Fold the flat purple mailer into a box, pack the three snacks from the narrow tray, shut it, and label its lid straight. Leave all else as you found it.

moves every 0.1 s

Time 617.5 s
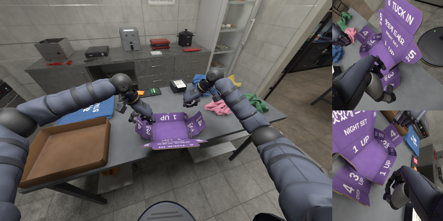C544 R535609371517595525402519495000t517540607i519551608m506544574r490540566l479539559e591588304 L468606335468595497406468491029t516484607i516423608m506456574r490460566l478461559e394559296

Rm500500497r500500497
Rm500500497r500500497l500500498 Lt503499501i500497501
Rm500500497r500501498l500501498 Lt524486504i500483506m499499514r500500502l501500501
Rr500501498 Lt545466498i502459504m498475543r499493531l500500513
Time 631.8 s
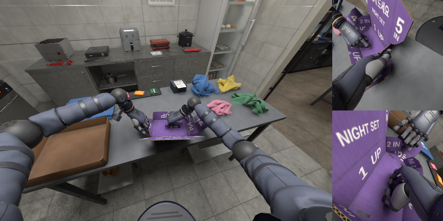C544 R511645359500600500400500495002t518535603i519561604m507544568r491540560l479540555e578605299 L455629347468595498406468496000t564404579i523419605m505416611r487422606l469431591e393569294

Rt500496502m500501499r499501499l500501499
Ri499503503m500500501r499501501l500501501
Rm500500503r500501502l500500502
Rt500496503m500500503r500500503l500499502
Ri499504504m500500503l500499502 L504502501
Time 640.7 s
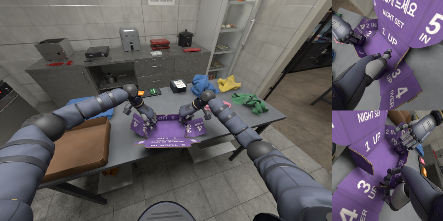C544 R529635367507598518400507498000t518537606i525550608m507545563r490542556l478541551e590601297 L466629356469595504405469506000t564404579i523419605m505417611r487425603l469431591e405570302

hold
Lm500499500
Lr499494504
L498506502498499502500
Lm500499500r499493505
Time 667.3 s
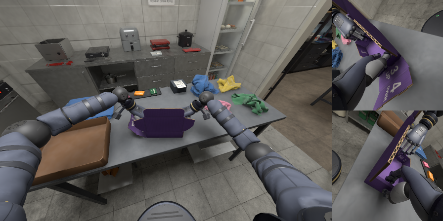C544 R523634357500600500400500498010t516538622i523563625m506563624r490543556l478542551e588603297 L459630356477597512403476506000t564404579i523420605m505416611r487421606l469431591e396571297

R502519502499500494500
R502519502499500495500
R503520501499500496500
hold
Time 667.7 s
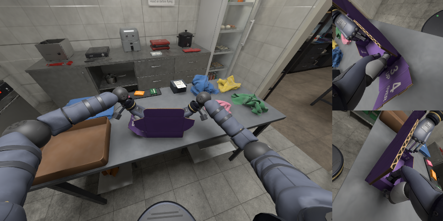C544 R523636357506600502400506498006t516538623i523559624m506559623r490543554l478542550e588603298 L459630356477597512403476505000t564404579i523420605m505416611r487421606l469431591e396571297

R504519501t501512495
Lr499500500
Li502498502
Lm500500499
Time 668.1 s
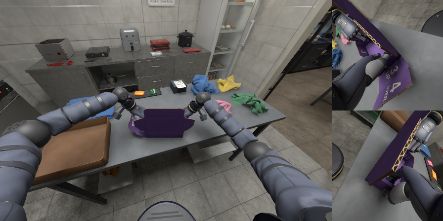C544 R523636357507600503400507498006t516537622i523558624m506558623r490543553l478542550e587603298 L459630356477597512403476505000t564404579i523420605m505416611r487421606l469431591e396571297

hold
hold
Lr500500501
R504521501496501499500 Lm500500501
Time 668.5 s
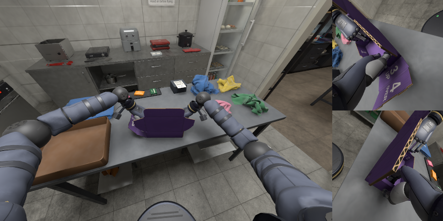C544 R523636357507600503400507498006t516537622i523558624m506558623r490543553l478542550e588603298 L459630356477597512403476505000t564404579i523420605m505416610r486422606l469431591e397571297

R504524501496501498500 Li502497501
hold
hold
hold
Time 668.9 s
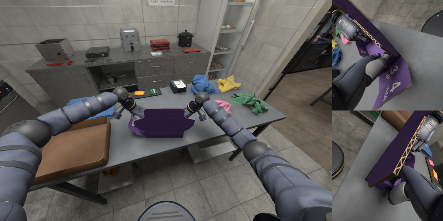C544 R523637358509600504400509498006t516536622i523557624m506557622r490543553l478542550e587603298 L459630356477597512403476505000t564404579i523420605m505416611r487422606l469431591e397571297

hold
R505517501 L500502501
R504514500 L500493501
R503510500496502501500 L502482503498499499500i502498501
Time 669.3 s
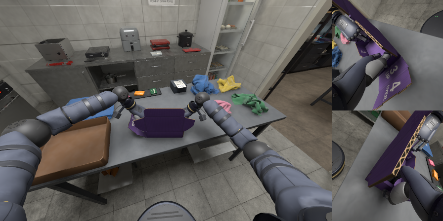C544 R523637357509600503400509498006t516536622i523557624m506557622r490543553l478542550e587602298 L459629356476596511403475506000t564404579i524418606m505416611r486422607l469431591e397570297

R502507500497501502500t501515495i500495498m500498499 L503473504497498494500r500500499
R501507501497501502500m500497499 L503470503496497490500i499501499
R501507501i499494498 L503470503495496488500i498502499
Rt501515495 L503471504495496488500i498502499
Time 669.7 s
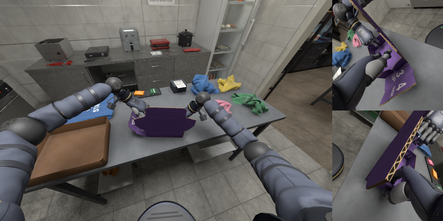C544 R523636357507600502400507499005t516537622i523557624m506558623r490543553l478542550e587603297 L460616356489599505401489502000t564404579i524418605m505416611r486422606l469431591e395568296

R501507500i499494498 L503474504495496488500
L502485503497497492500
L500496502
hold
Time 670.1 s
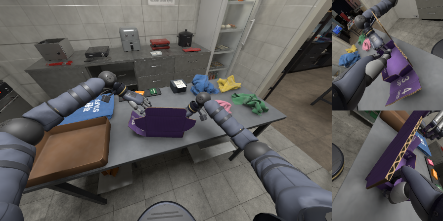C544 R523636356507600502400507499005t516537623i523557624m506558623r490543554l478542550e587603297 L461608356500600500400500498000t564404579i523419605m505416611r486422606l469431591e394568295

hold
hold
hold
L500503501
hold
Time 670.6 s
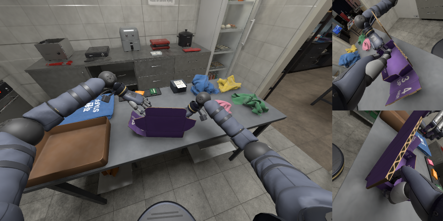C544 R523636356507600502400507499005t516537623i523557624m506558623r490543554l478542550e587603297 L461608356500600500400500499000t564404579i523419605m505416611r486422606l469431591e394568295

hold
L501502502
hold
hold
Rt502515495 L500501501t503503502i500499502
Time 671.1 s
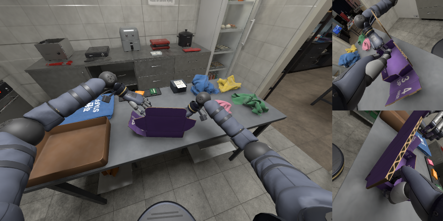C544 R523636356507600502400507499005t516537623i523557624m506558623r490543554l478542550e587603297 L462609356500600500400500499000t564404579i523419605m505416611r486422606l469431591e394568295

Lt512522515i500494511m500497503r500505499l500501500
Lt507553534i500481518m500492508r501520491l501507497
Lt479581542i501474514m501486511r502533476l505522487
Rt502515494 Lt443588530i501483507m501482510r503531465l509527476
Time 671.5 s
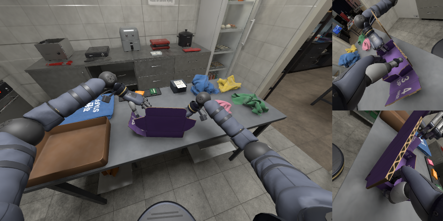C544 R523636356507600502400507499005t516537623i523557624m506558623r490543554l478542550e587603297 L462609356500600500400500499031t572450610i523400623m505407619r488441596l467441587e394568295

Lt449557515i500495502r502519471l511519475
Lt465530500i500501501l508508482
Lt488512497m500498501r501502494l502503491
Lt493507498l501501496
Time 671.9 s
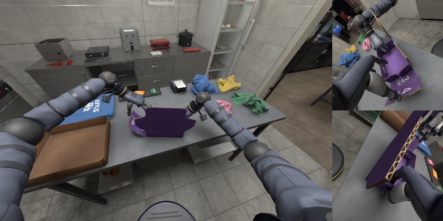C544 R523636356507600502400507499005t516537623i523557624m506558623r490543554l478542550e587603297 L462609356500600500400500499096t519509624i524395624m506394625r490460568l478461562e394568295

hold
Lr500500499
hold
L491500501500500498500t500491501i500513501m500508500
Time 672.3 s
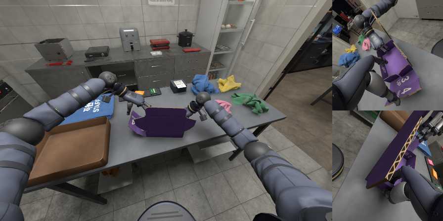C544 R523636356507600502400507499005t516537623i523557624m506558623r490543554l478542550e587603297 L461609356501600500400501499096t515512623i524395624m506394625r490460566l479461560e394568295

L475499501500500493500t500486501i500516501m500512500e485502488
L464500501499500489500t500485501i500514501m500512500e481506482
L461500501499500488500i500512500m500512500e482507481
L462500501500501489500t500494501i500506500m501512500
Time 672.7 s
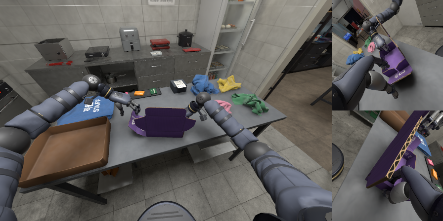C544 R523636356507600502400507499005t516537623i523557624m506558623r490543554l478542550e588603297 L447608356516599500401516499069t515496627i524414625m506409625r490460566l479461560e387570288

L464501501500501489500t500494499i500505500m501512500
L470509501500500490500t500500498i500504500m500505500
Ri499493498 L480520501500500493500t500494499i500504500m500504500
L491528501499500497500t500501500i500502500l500500499
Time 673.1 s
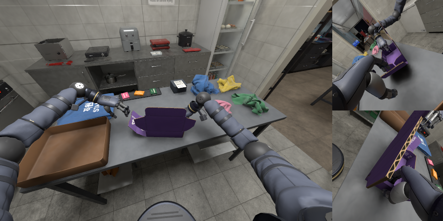C544 R523636357507600502400507499005t516537623i523557624m506558623r490543554l478542550e588603297 L436613356529596501404529499058t515492625i524419625m506418625r490460566l479461560e383575283

L500530501t500495500i500504500m500505499r500500498l500500498
Rt502516494m500497499 L504530501t500496500i500501500m500501500r500499500l501500500
L505531502500500500500t500497500r500500501e505509501
L509521502m500499501r500500501l500500501
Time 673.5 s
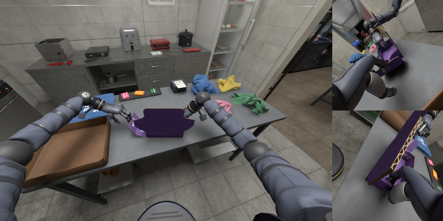C544 R523636357507600502400507498005t516537623i523557625m506557623r490543554l478542550e588603297 L437626356530595500405530499052t515488625i524420625m506421625r490460566l479461560e386580283

L519502501500500499500t500498500m500498501
Rm500498499 L526489501500500498500
L527485501500500498500m500497500
L528487501500500497500
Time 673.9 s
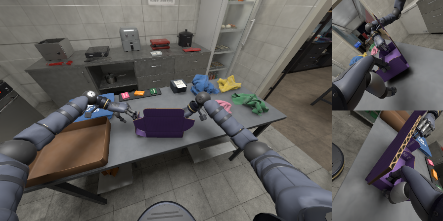C544 R523636357507600502400507498005t516537623i523557625m506557623r490543554l478542550e587603297 L447621356533594501406533499052t515487625i524420625m506420625r490460566l478461560e387580284

L529490502500500497500m500498500
L529495502499500497500
L530497502500500496500
L530501501500500496500e509504506
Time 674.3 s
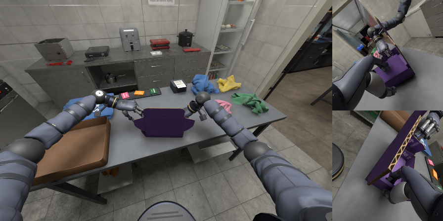C544 R523636356507600502400507498005t516537623i523557625m506557623r490543554l478542550e587603297 L460618356539592501408539499052t515487625i524420625m506419625r490460566l478461560e390582287

L530504501500500496500e510504507
L527509501500500495500m500501500
L524516501500500493500i500499500
L518520501500500492500
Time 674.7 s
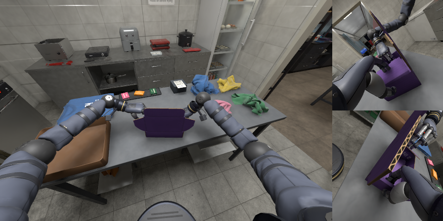C544 R523636357507600502400507499005t516537623i523557625m506557623r490543554l478542550e587603297 L471623356547588501412547499051t515487625i524420625m506421625r490460566l478461560e395587289

L511521501500500492500i500498500
L505517501500500494500
Li500500501
Rt503516494 Li500501500m500499500
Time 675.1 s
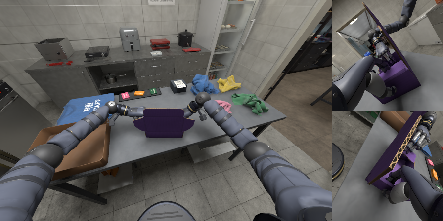C544 R523636356507600502400507498005t516537623i523557625m506557623r490543554l478542550e587603297 L473628356553585501415553499052t515486625i524419626m506420625r490460566l478461560e398593288

Li500501500
hold
hold
L501503502500500504500t500492500
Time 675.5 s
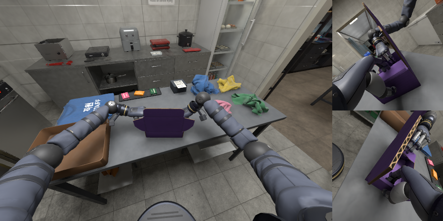C544 R523636357507600502400507498005t516537623i523557625m506557623r490543554l478542550e587603297 L473628356552585501415552499052t515486625i524419625m506419625r490460566l478461560e398592288

L501505502500500507500t500488500
L501505502500500508500t500488500
L501504501499500508500t500496499i500504500m500504500r500500499l501500499
L501504501499500508500i500505500r500500498l501500498
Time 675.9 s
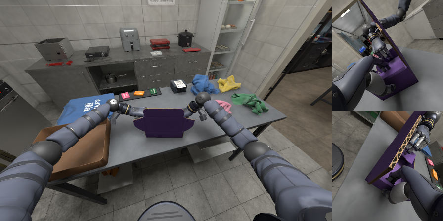C544 R523636357507600502400507498005t516537623i523557625m506557623r490543554l478542550e587603297 L473629356542591500409542499045t515480625i524420626m506419625r490460566l479461559e398590289

L501505501500500508500t500496498i500508499m500508499r500500497l501500497
L501505501500500508500
L500505501500500508500r500499498
L501505501500500508500t501496500l500499499e500490506
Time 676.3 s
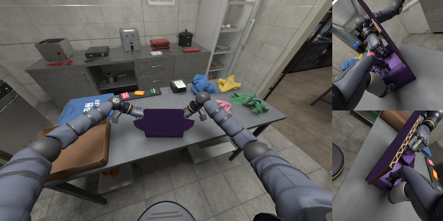C544 R523636357507600502400507498005t516537623i523557625m506557623r490543554l478542550e587603297 L473631356531595501405531499037t515477623i524425625m506425624r490460563l479461557e398587291

L501504502500500508500t501496500i499503500m500502500r500499499
L500503502500500508500
L500503501500500507500t500497500i500503500m500502500
Ri498493497 L500503501499500504500t500497500i500504500m500503500
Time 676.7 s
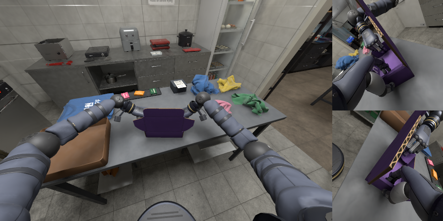C544 R523636357507600502400507498005t516537623i523557625m506557623r490543554l478542550e587603297 L472632356520598501402520499032t516474624i523427625m506427624r490459562l479460556e398583293

hold
L500502501500500501500t500497500i500503500m500503500
Lt500496500i500503500
Lm500502500
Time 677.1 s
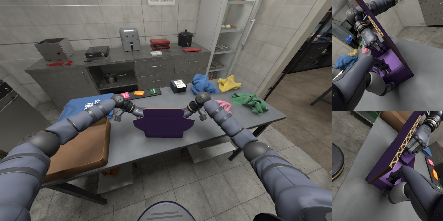C544 R523636357507600502400507498005t516537623i522557624m506557623r490543554l478542550e587603297 L472632356519598500402519499029t516473624i524429625m506429625r490459562l479460556e398582293

Lt500495499i500504500m500503500l500500499
Lt500493498i500505499m500504499r500500499
Ri499494498 Lt500492498i499506499m500505499r500500498
Lt500491498i499506499m500505499l500500499
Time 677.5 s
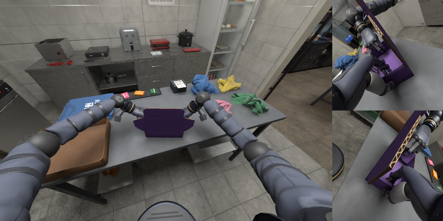C544 R523636356507600502400507498005t516537623i522557624m506557623r490543554l478542550e587603297 L472633356519598500402519499025t515471624i523432625m506431624r490459561l479460555e398582293

Rt502517494m500498500 Lt500491498i499506499r500499498l500500498
Lt501489498m500504499
Lt501488497i500505499m500504499r499499498
Rm500498499 L501502502500500501500t501487497i500506499m500505499l500499499
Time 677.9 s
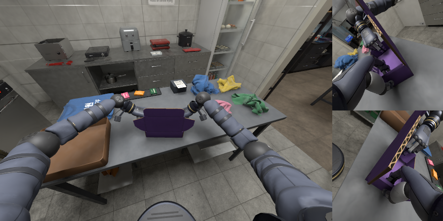C544 R523636356507600502400507498005t516537623i522557625m506557623r490543554l478542550e587603297 L471633356519598500402519499019t515468623i523435625m507435624r490458559l478460554e398582293

L501503502t501487496i500507498m499506498
L500503501t501486496i499507498m499506498r500499499l500499499
L499502501t501485496i499508498m499506498r500499498l501500499
L499502501t501485496m500507498l501500498
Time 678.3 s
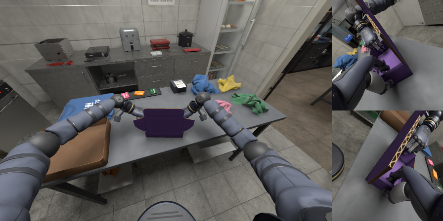C544 R523636357507600502400507498005t516537623i522557625m506557623r490543554l478542550e587603297 L471633356518598501402518499015t515466623i523436625m506435624r490457557l478459552e398582293

L499502501i499509498
Lm500508497l500499499
hold
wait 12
L499502501
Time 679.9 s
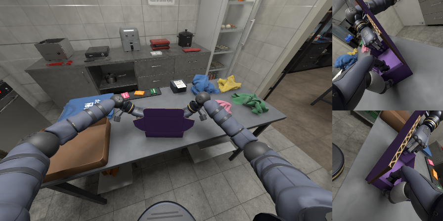C544 R523636356507600502400507498005t516537623i522557625m506557623r490543554l478542550e587603297 L471633356518598501402518499014t515465623i524436625m506436624r490457556l478458551e398582293

hold
Ri500494498
Lt502488496i499510497r500500499
hold
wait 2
